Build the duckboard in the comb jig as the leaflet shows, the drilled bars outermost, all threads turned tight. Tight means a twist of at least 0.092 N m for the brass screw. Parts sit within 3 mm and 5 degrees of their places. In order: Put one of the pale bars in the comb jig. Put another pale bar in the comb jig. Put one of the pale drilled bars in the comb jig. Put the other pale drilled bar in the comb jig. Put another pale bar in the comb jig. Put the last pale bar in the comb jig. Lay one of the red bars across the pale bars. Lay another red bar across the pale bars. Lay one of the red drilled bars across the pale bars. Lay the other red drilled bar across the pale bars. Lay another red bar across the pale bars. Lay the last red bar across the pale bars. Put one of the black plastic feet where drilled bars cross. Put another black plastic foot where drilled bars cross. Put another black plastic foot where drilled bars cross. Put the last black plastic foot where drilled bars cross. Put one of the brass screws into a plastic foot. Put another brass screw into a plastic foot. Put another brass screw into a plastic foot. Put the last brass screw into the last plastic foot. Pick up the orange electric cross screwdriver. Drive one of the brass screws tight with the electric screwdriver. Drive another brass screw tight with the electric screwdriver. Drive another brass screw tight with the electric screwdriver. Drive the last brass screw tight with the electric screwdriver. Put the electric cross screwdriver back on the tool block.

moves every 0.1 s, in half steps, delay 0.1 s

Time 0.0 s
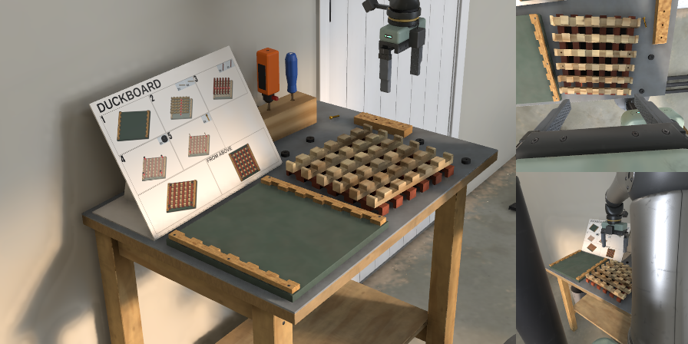C528 R570668663500600500564500576110e660599666

hold
B500503500
B500511500
B500523500
B500534500
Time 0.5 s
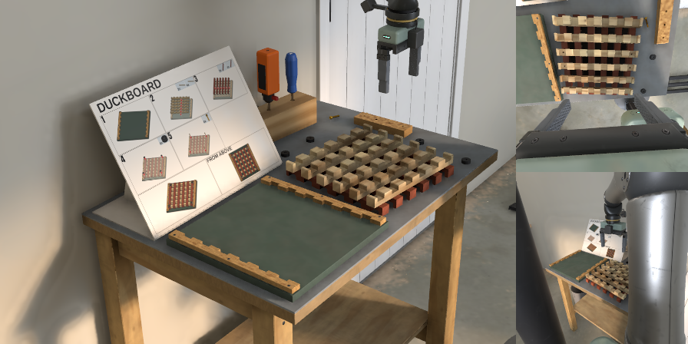C528 R567668660500600500564500576110e657599662

B500544500
B500552500
B500558500
B500562500
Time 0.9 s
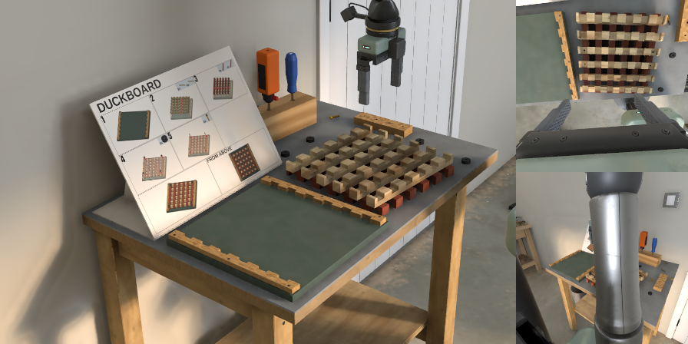C528 R550668640500600500564500576110e642599645

B500564500
B501564500
B501562500
B499559500
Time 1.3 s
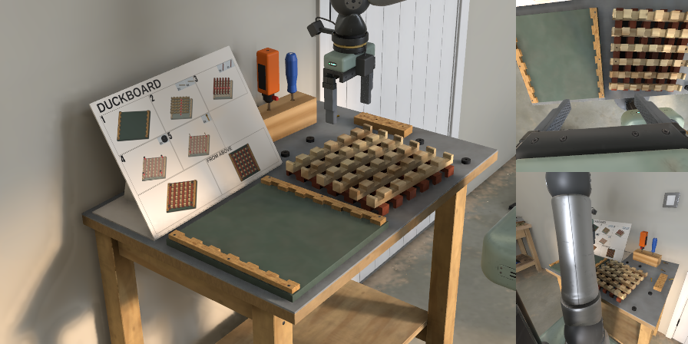C528 R532668618500600500564500576110e624599624

B500553500
B501546500
B500536500
B500527500
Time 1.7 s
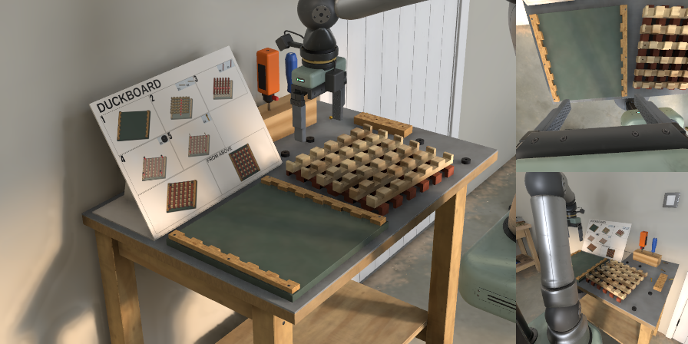C528 R520668605500600500564500576110e610599608

B500516500
hold
hold
hold
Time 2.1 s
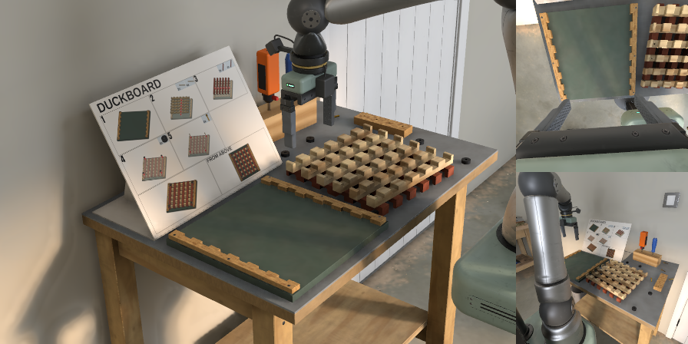C528 R518668602500600500564500576110e608599605

hold
hold
R513508512500494500460
R531518524500484500460
R553530541500472500460
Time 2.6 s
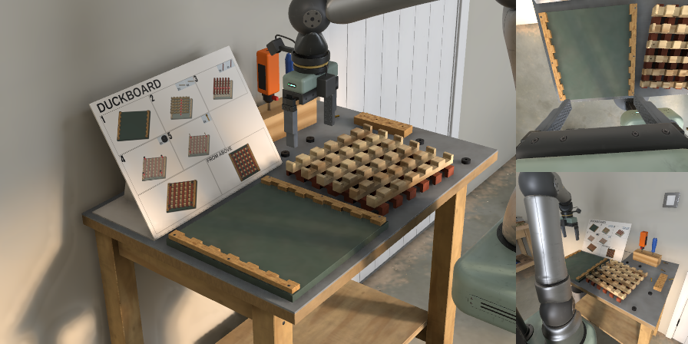C528 R520669604500600500562500579078e611598605

R568542554500458500466
R578550563500446500500
R583552566500438500500
R583552566500434500500
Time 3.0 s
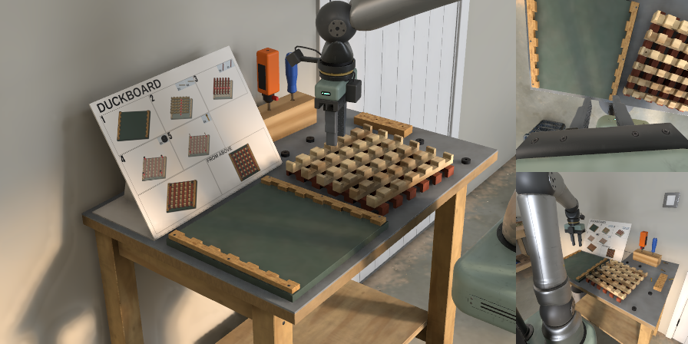C528 R535679616500600500531500595036e624596606

R583552566500430500500
R584552567502430499500
R584552567502430499500
R583552566500432500500
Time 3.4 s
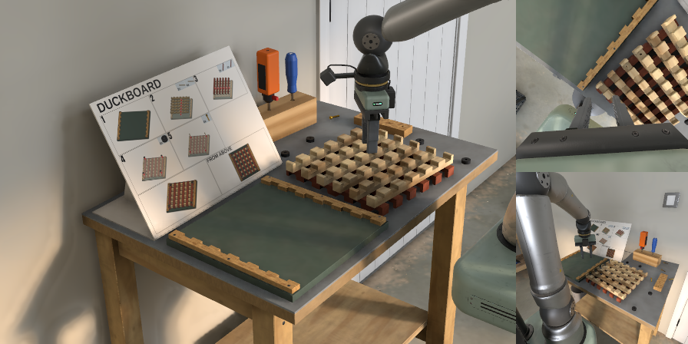C528 R556692632500600500472500596036e634595606

R583552566500436500500
R577552561502446499500
R567552553502456499500
R542548535502472499500
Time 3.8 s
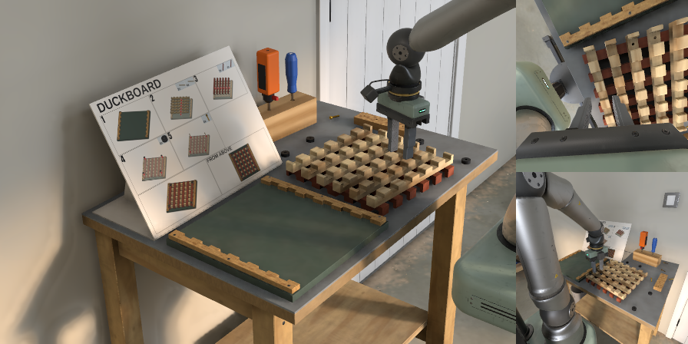C528 R571703644499600499438500579036e638595606

R519540516502488499500
R506522504502496499500
hold
hold
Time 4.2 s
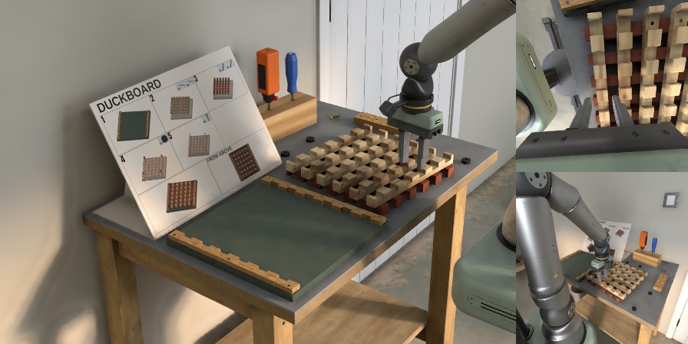C528 R576710648500600500431500573036e635595607

R498500501
R498502501
R498514501
R501526502
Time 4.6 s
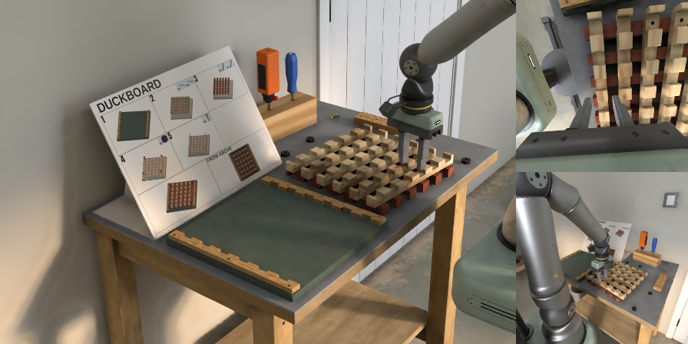C528 R576711648500600500431500573036e634595608

R501534502
R501536502499500498500
R498530501
R500520500
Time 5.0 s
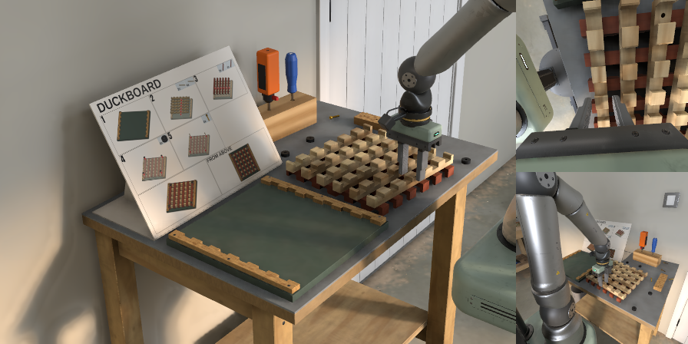C528 R575718648501600500431501573036e627596610

hold
R500502500
R498500501501500502464
hold
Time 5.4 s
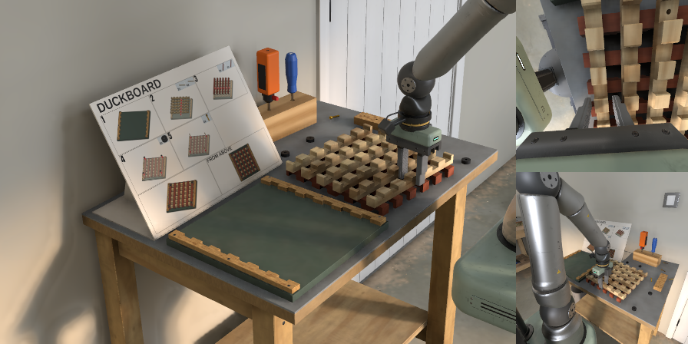C528 R575719648500600500431500573021e626596611

R500500500
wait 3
R500480500
R497460497
R477452481500498500500
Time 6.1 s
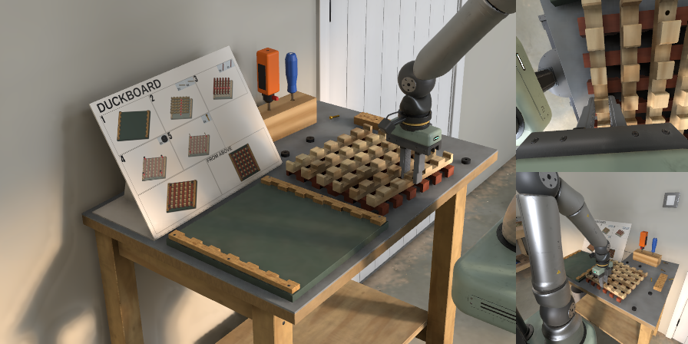C528 R575716648500600500431500573022e630595609

R454456462499496498500
R438474448499496498500
R428494439498496501500
R424502436498494501500
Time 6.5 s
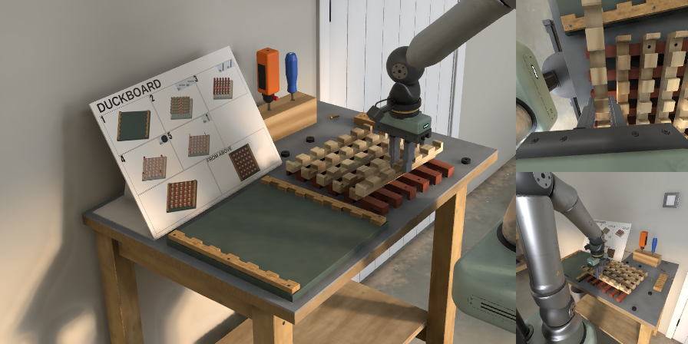C528 R565709639501600500429500571022e628596608

R424502436
R423502434500496500500
R422502435501494502500
R422502435499494503500
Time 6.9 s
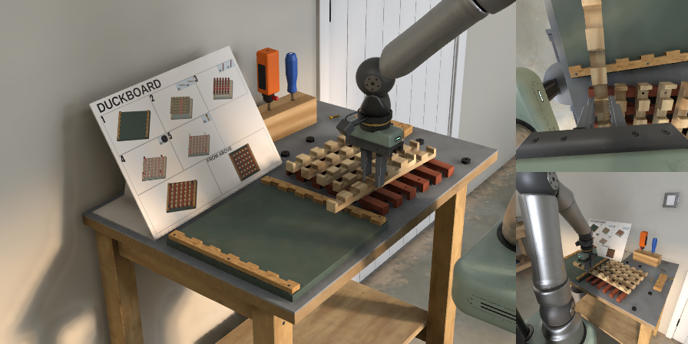C528 R548710625501600500427501568022e616597608

R424502436498496501500
R427502437500496500500e439516484
R431502442500496500500
R444502454498496501500
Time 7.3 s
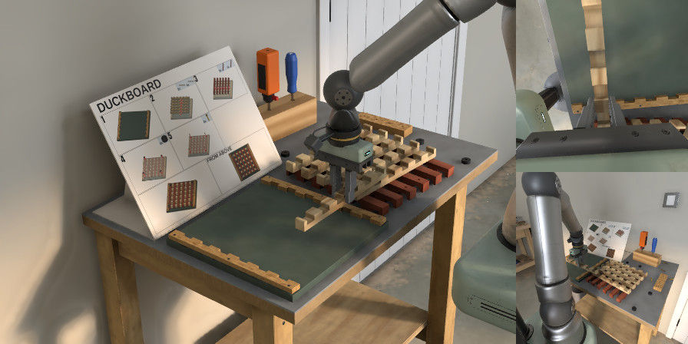C528 R529710609501600500424501565022e603600605

R462502470
R482500483501498502500
hold
hold
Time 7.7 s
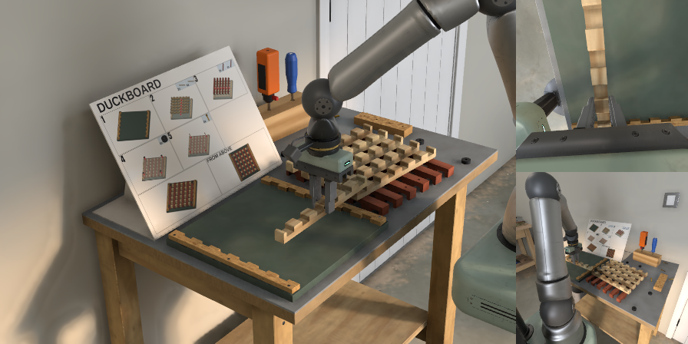C528 R524710605500600500423500564022e599602604

hold
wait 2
R501500502
hold
hold
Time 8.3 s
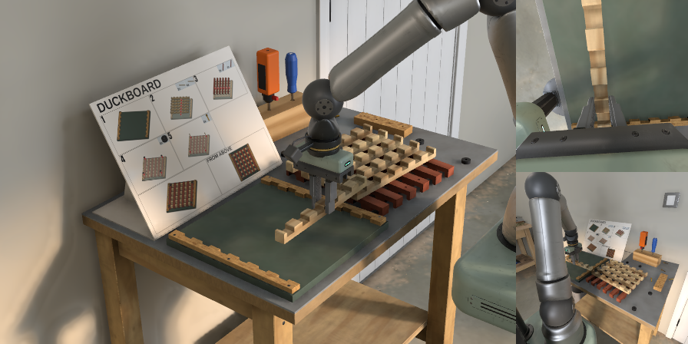C528 R524710605500600500423500564022e599601604

hold
R485502485
R472506468
R463516457
R462526455
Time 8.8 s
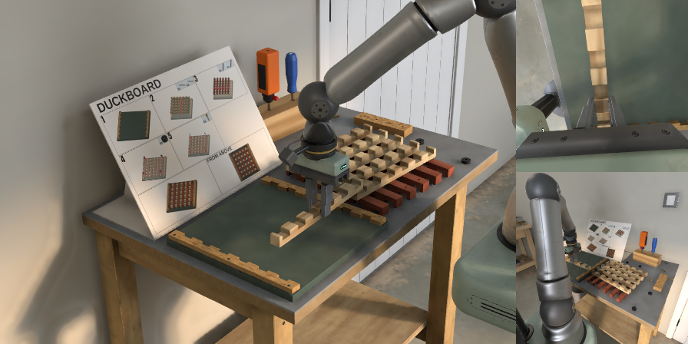C528 R520712600501600500423500564022e594604602

R475536471
R491538489
R499532498
R500524500
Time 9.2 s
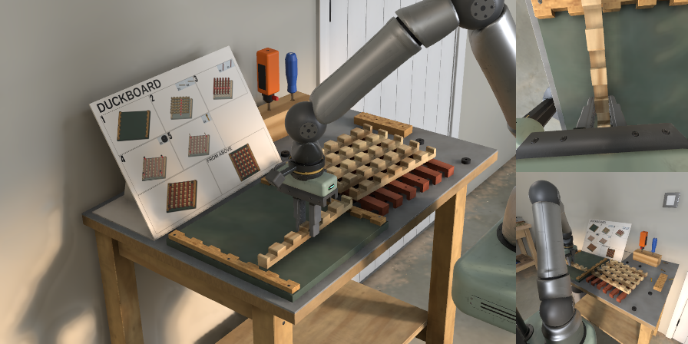C528 R516719595500600500423500564022e588607601

R501514502
hold
hold
R500500500
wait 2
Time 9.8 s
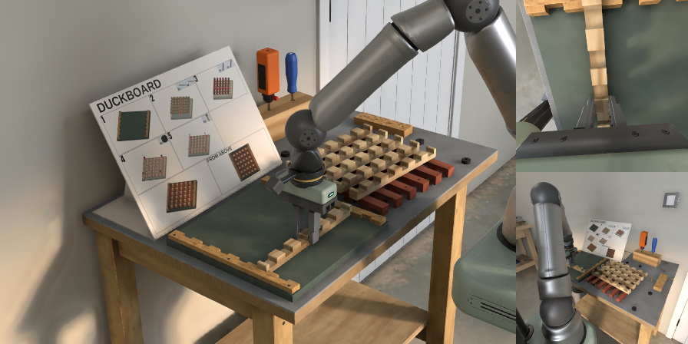C528 R516721595500600500423500564022e587607601

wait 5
R500500500500500500512
hold
R503502501
hold
hold
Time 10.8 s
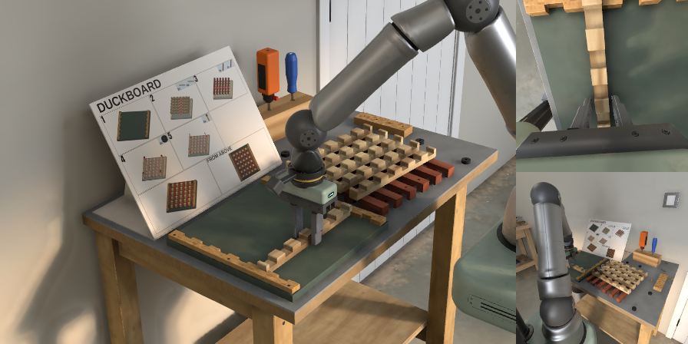C528 R516722595500600500423500564034e587607601

R498498501
R498492501
R500476500
R504458505500500500503
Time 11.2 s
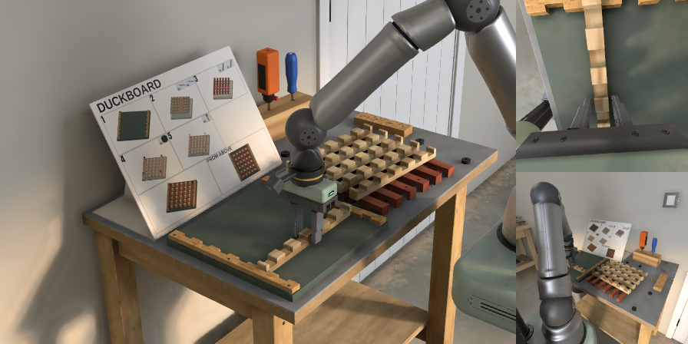C528 R516719595500600500423500564034e588607601

R517444521
R534444540500502500500
R551466561499504498500
R561490576499504498500
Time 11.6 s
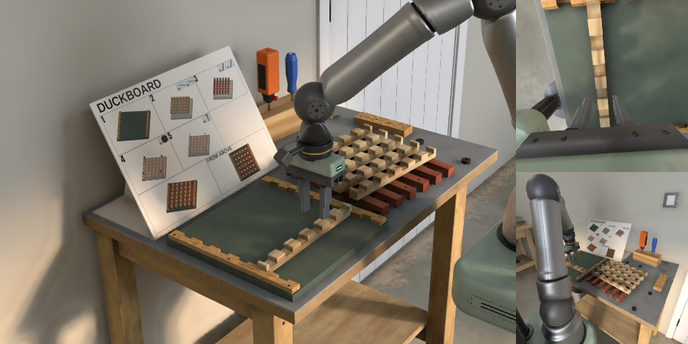C528 R523709604500600500424500566037e599602604

R567500579500504500500
R569500578500504500500
R567500580500504500500
R566500581500504500500
